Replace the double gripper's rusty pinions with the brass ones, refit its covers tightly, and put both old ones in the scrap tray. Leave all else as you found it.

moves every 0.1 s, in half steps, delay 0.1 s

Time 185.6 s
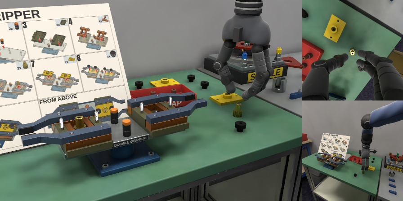C522 R554569451500600500576500436024t500476677i515523678m485523678e649443482

R497512499t500505500i500494500m500495500
R495528503
R495534503t500505500i500494500m500495500e488520511
R498530501t500505500i500494500m500494500
R499520498t500505500i500494500m500495500
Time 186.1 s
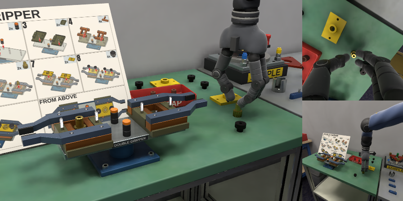C522 R554576452501600500576500436013t500482677i515517678m485517678e646446484

R498514496t500505500i500494500m500494500e502530517
Rt500505500i500494500m500494500
R501500497t500505500i500494500m500494500
Rt500505500m500494500
R501498497t500502499i500498499m500498499
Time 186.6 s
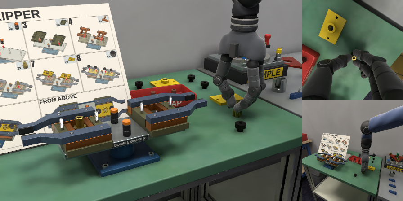C522 R553578452500600500576500436000t500487677i515509679m485510679e646449486

Rt500503498i500497498m500497498
hold
Rt500506498i500495498m500495498
hold
R501494497
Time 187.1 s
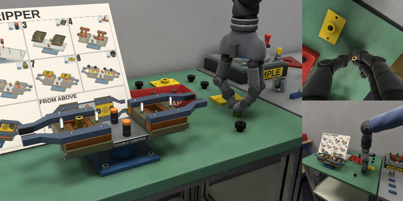C522 R553579452500600500576500436000t500489676i515506677m485510678e646449486

R501476497500502500500
R499454498500504500500
R498428496500510500500
R497408495500514500500e527460477
R487398488500514500500e517450471
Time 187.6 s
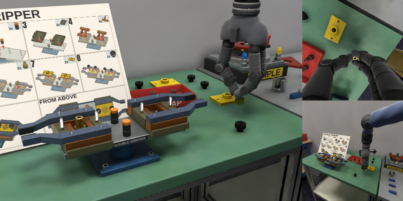C522 R553564452500600500572500431000t500490676i515506677m485508678e651443482

R474400480500514500500e498452470
R456418466499516498500e470458473
R441440454499516498500e444464475
R421464437500514500500e416472476
R408482426500514500500e398480476
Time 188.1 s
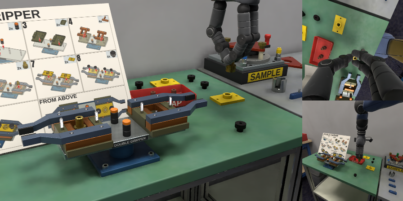C522 R540545442500600500562500421000t500490676i515506677m485508678e640431474

R401492420500514500500e385488473
R401498420500514500500e387496472
R403500424501514502500e392500470
R409502427499514503500e400504470
R423508436499514503500e414510477
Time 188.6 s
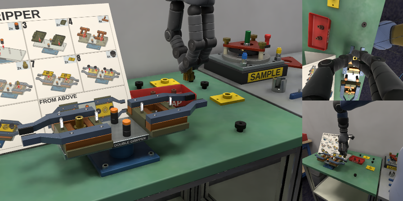C522 R514545422501600500551500414000t500490676i515506677m485508678e609428465

R433518444499512503500e423516481
R453530461499508503500
R472536476
R487532488
R495522496
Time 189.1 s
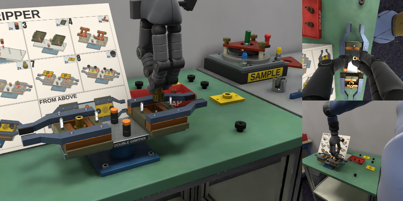C522 R502553413500600500545500411000t500490676i515506677m485508678e593432462

R501512497
R501506497
hold
hold
R501498497
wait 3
